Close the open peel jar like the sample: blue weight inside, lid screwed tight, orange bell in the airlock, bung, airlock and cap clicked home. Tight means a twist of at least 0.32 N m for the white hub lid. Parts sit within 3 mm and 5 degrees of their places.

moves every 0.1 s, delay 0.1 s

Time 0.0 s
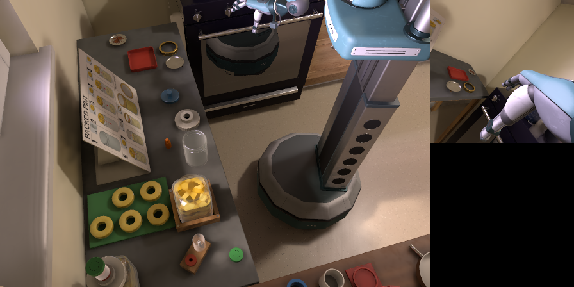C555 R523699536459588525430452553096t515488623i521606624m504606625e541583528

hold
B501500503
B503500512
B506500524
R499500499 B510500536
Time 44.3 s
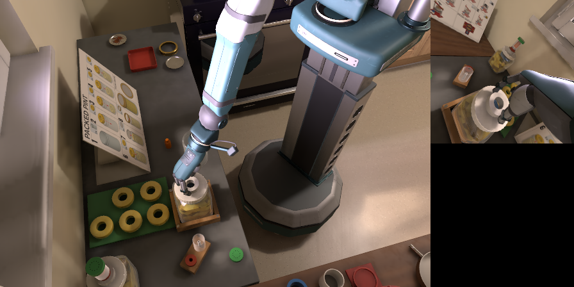C555 R476717366500600500425500434017t494524625i536567625m506544569e523584412

Rt512506500i491492498
Rt514506500i490493498
Rt516507499i489493497
Rt517508499i489492498
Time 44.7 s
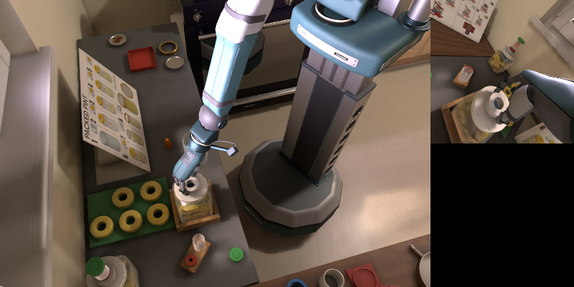C555 R476717366500600500425500434022t498520625i531570626m506544569e523584412

Rt517510498i489491497
Rt515511498i491490498
Rt512513498
Rt506499500i496501500
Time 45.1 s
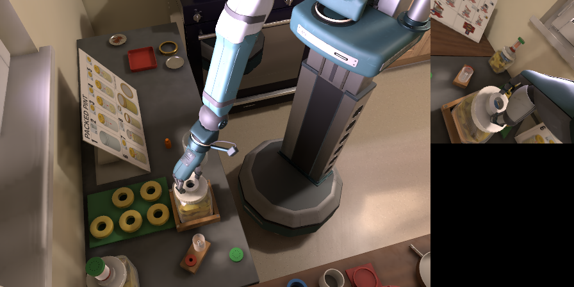C555 R476717366500600500425500434029t512516625i517575625m506544569e523584412

Rt504496500i498504500
Rt501496500
R500500500t493498500i507502500
Rt483502500i517498500
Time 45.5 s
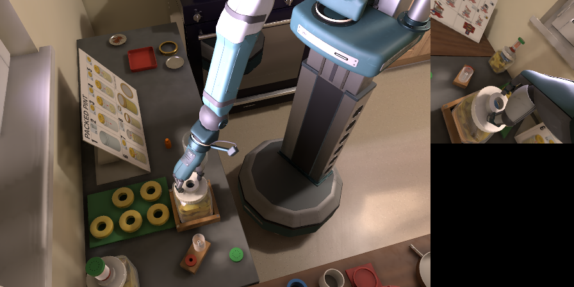C555 R476717366500600500425500434034t517513625i513578625m506544569e523584412

Rt478508500i522493500
Rt482510499i517491500
Rt492511499i507490499
Rt502512501i498488499
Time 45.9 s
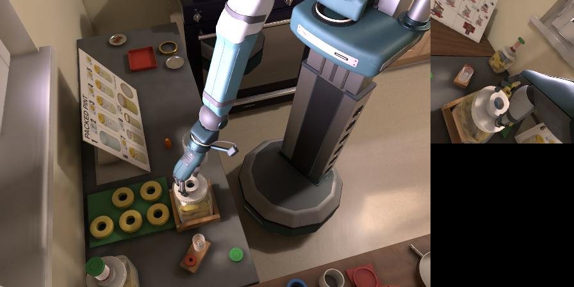C555 R476717366500600500425500434027t495517625i535573626m506544569e523584412

Rt508513501i494487498
Rt510509501i494491498
Rt510508501i493492498
Rt511506500i492493498
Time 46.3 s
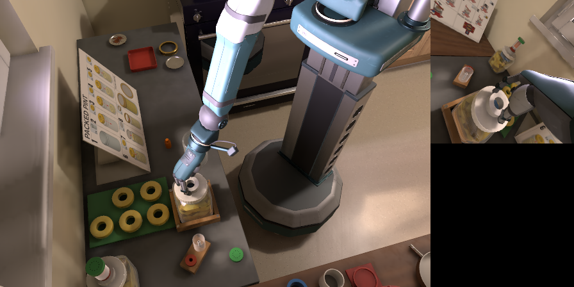C555 R476717366500600500425500434016t495524625i536566625m506544569e523584412

Rt513506500i491494498
Rt515506499i489494497
Rt516507499i488494498
Rt517509499i489492498
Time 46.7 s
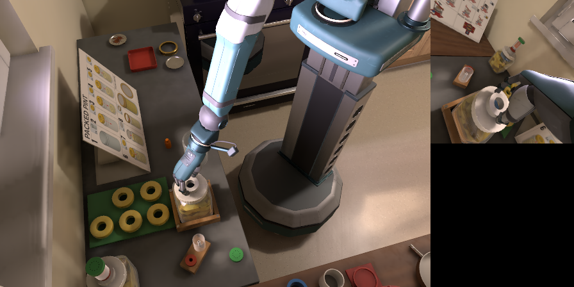C555 R476717365500600500425500434023t500520625i529570625m506544569e523584412

Rt516511498i491491498
Rt513512498i494490498
Rt508500500i496501500
Rt505497500i498504500
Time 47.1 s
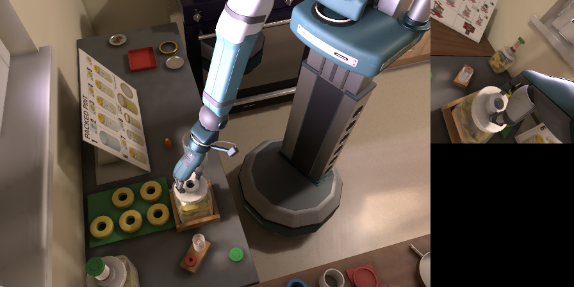C555 R476717366500600500425500434029t513516625i515574625m506544569e523584412

Rt503496500i499505500
R499500501t496497500i503503500
Rt486500500i513500500
Rt478505500i520494500
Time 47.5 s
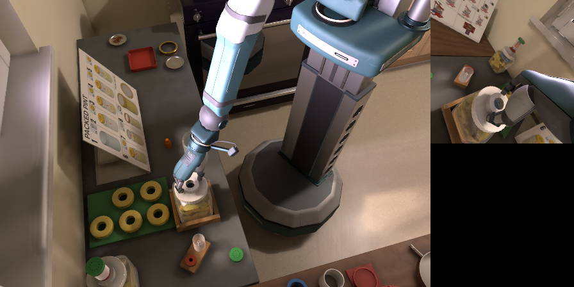C555 R476717366500600500425500434034t517512625i514579625m506544569e523584412

Rt479509499i520491500
Rt488511499i511490500
Rt499512500i501489499
Rt506513501i494488498
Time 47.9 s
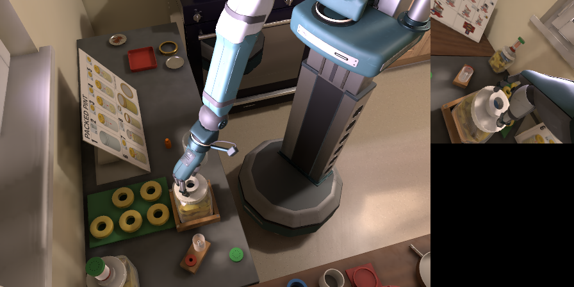C555 R476717366500600500425500434024t493519624i537571626m506544569e523584412

Rt508512501i493488498
Rt510508501i494491498
R500500500t511507501i493492498
Rt513506500i491493497
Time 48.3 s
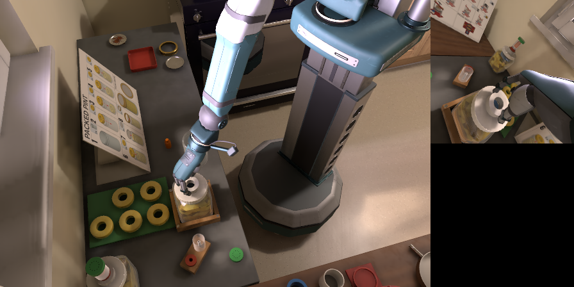C555 R476717366500600500425500434017t494524625i535567626m506544569e523584412

Rt514506499i489494497
Rt516507499i489493498
Rt517508499i489492498
Rt516510499i490491498
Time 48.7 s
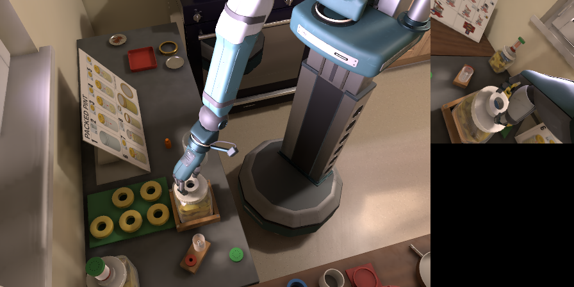C555 R476717366500600500425500434025t503518625i525572626m506544569e523584412

Rt514511498i492490498
Rt511512498
Rt506498500i497502500
Rt504496500i498505500
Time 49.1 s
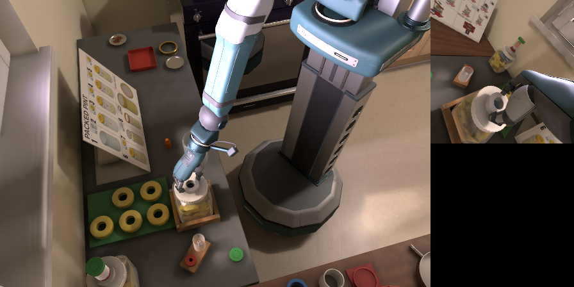C555 R476717366500600500425500434029t515516625i514575625m506544569e523584412

Rt500496500i500505500
Rt491498500i509502500
Rt481503500i518497500
Rt478508499i522492500
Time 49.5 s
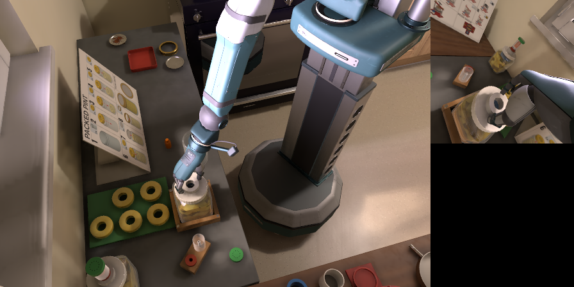C555 R476717366500600500425500434035t512512625i519579626m506544569e523584412

Rt484510499i515491500
Rt494511499i505490499
Rt504513501i497488499
Rt508513501i493487498
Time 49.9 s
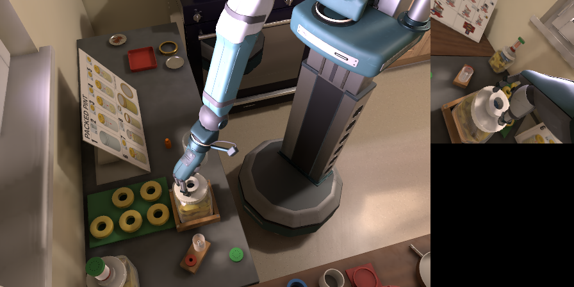C555 R476717366500600500425500434019t493523624i536568625m506544569e523584412

Rt510508501i494491498
Rt510507501i493492498
Rt511506500i491492497
Rt513506500i490493498
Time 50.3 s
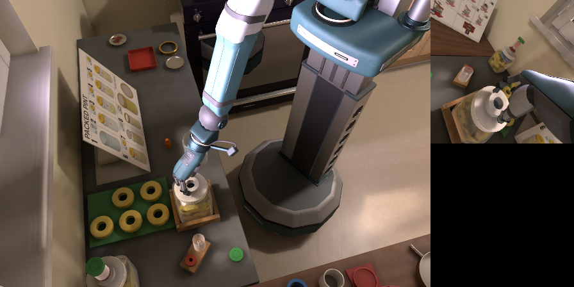C555 R476717366500600500425500434018t496523625i534568626m506544569e523584412

Rt515506499i489493497
Rt517508499i489493498
R500500501t517509499i489492498
Rt515511498i490490498
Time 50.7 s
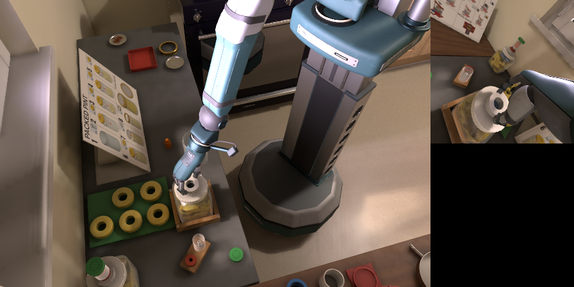C555 R476717366500600500425500434027t505517625i523573626m506544569e523584412

Rt513512498
Rt508499500i495501500
Rt507496500i498504500
Rt504496500i498504500
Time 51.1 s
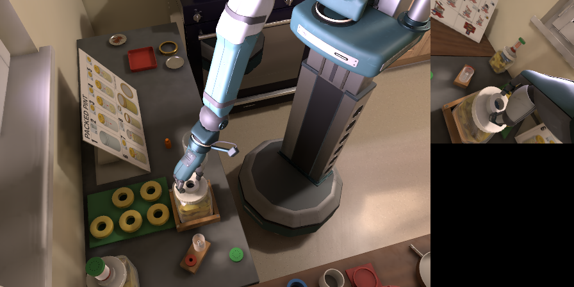C555 R476717365500600500425500434030t514515625i514576626m506544569e523584412

Rt495497500i505503500
Rt485501500i515499500
Rt478506500i522494500
Rt480509499i519491500
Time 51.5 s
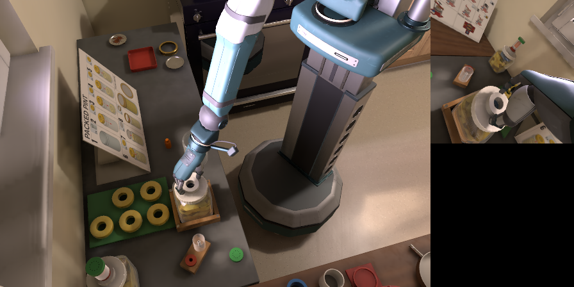C555 R476717366500600500425500434034t507513625i523578626m506544569e523584412

Rt490511499i509490499
Rt501513500i499489499
Rt508513501i494487498
Rt510509501i493490498
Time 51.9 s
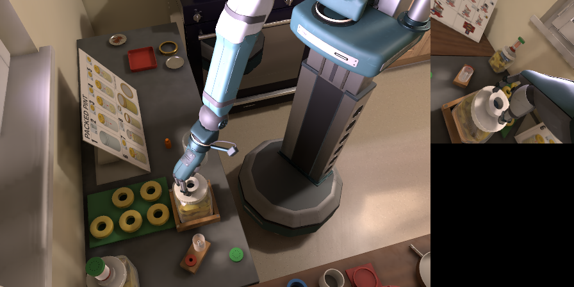C555 R476717366500600500425500434018t494524624i536568625m506544569e523584412

Rt510508501i493491498
Rt511507501i492492498
Rt512506500i490493498
Rt515506500i489493498
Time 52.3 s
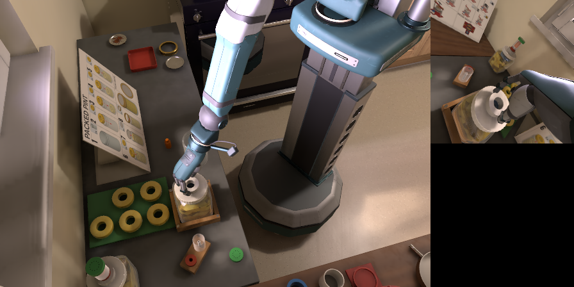C555 R476717366500600500425500434018t495523624i534568626m506544569e523584412

Rt517506499i488493497
Rt519507499i489493497
R498500502t519508499i489492498
Rt519510499
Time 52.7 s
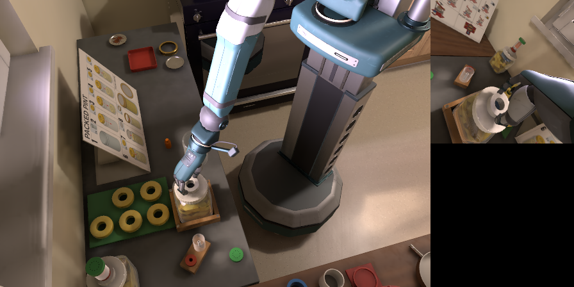C555 R476717365500600500425500434025t502518624i522573625m506544569e523584411

Rt514499501i493502500
Rt513497501i496503500
R498500503500502500500t510496501i497505500
Rt500497500i501503500
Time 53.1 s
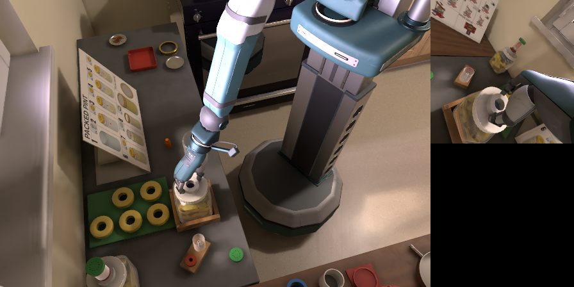C555 R476717365500600500425500434032t516514625i514577626m506544569e523584411

Rt489499500i511501500
Rt480504500i519496500
Rt478509499i521491500
Rt486510499i513490500
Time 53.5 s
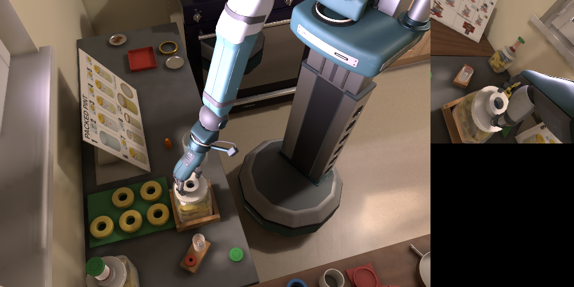C555 R476717366500600500425500434032t502514625i528577626m506544569e523584412

Rt497512500i503489499
R500500500500500500500t505513501i495488498
Rt508513501i493488498
Rt510508501i494491498
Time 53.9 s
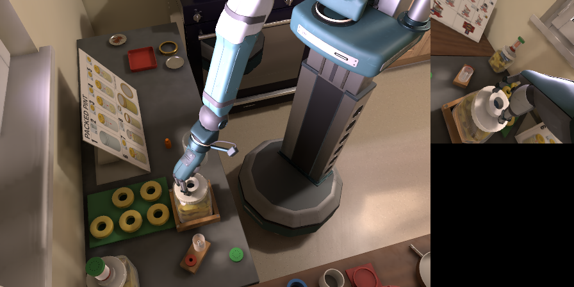C555 R476717366500600500424500434017t494524624i536567625m506544569e523584412

Rt511507501i493492498
Rt512506500i491493497
Rt514505500i489494498
Rt517505500i488494498
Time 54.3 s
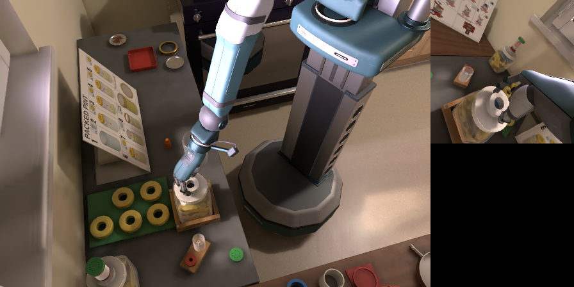C555 R476717365500600500425500434017t494524624i532568625m506544569e523585412

Rt521505500i488494498
Rt523507500i489493498
Rt524508500i490492498
Rt523510500
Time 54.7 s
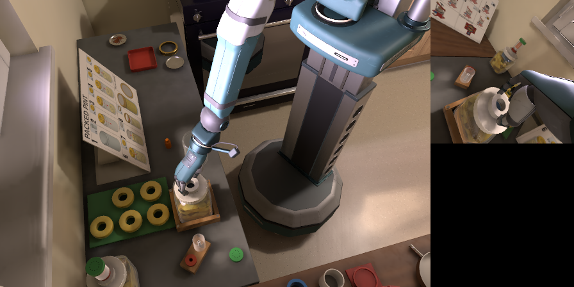C555 R477718364500600500425500433025t497518623i521572625m506544569e523585411

Rt515509500i495494499
Rt508501500i496501500
R493499507t503494500i496507500
R494499507
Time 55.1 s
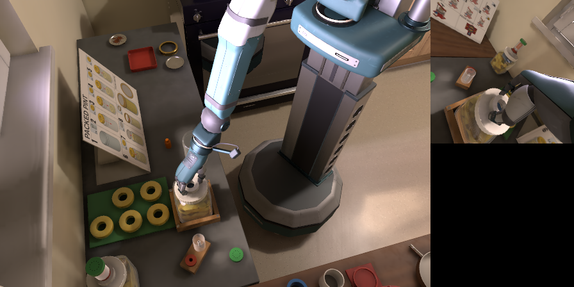C555 R477717364500600500425500434028t517517624i515575626m506544569e523585411

Rt499496500
Rt498498500i501502500
R500500500t497499500
Rt501500500i500499500
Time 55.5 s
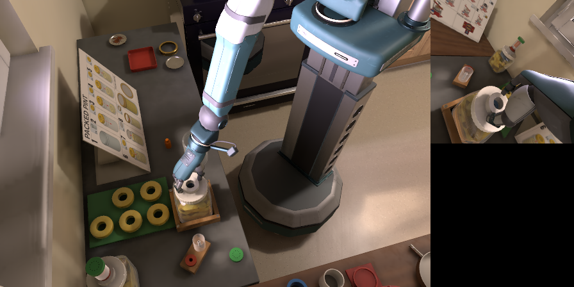C555 R476717366500600500424500434035t517512624i514580626m506544569e523584412

Rt500501500i501500500m500500502
Rt499501500i501501500m500499505
hold
Rt498499500i500503500
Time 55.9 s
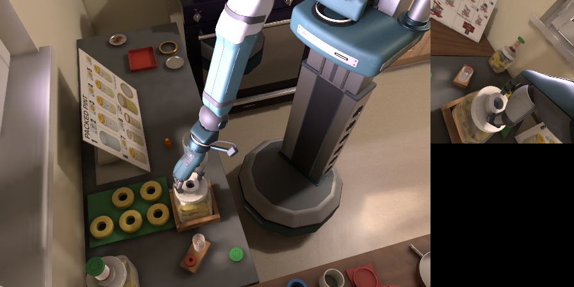C555 R476717366500600500424500434035t516512624i515580626m506544573e523584412

R500501501i500503500
Ri500502500
R500501500t500499500
hold
